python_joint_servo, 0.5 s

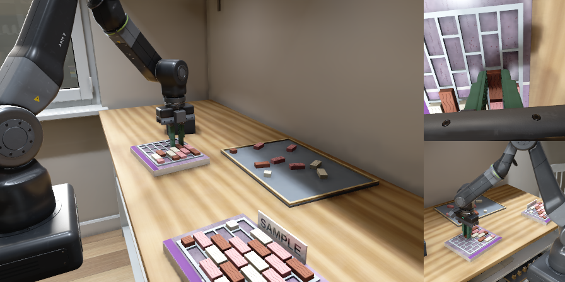R joints -33 41 93 0 46 -61, 489 205 40, 0 0 -100, 100 8 0, 17. Torso joints 394. Base. Camera 191 -702 370, 40 86 -32, 90 -43 -2
arm.servo_j([-0.581, 0.720, 1.617, 0.004, 0.805, -1.070])
arm.gripper.move(0.017)
torso.move(0.394)
base.move(0.000, 0.000, 0.000)

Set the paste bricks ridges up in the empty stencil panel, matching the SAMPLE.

arm.servo_j([-0.582, 0.722, 1.617, 0.001, 0.805, -1.067])
arm.gripper.move(0.028)
